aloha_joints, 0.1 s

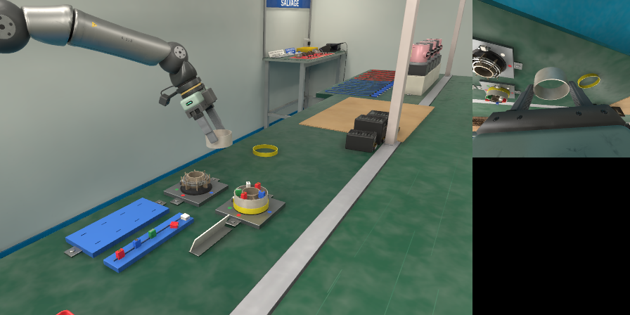R joints 21 42 1 67 -27 53 -120, 676 -325 98, 19 -45 -88, 92 39 0, 71. Torso joints 331. Base. Camera -23 -879 386, 76 53 -37, 57 -82 -1
[0.371, 0.737, 0.015, 1.171, -0.469, 0.926, -2.101, 0.64, 0.331, 0.000, 0.000, 0.000]

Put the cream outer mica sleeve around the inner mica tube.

[0.390, 0.603, -0.024, 1.419, -0.516, 0.781, -2.058, 0.63, 0.331, 0.000, 0.000, 0.000]
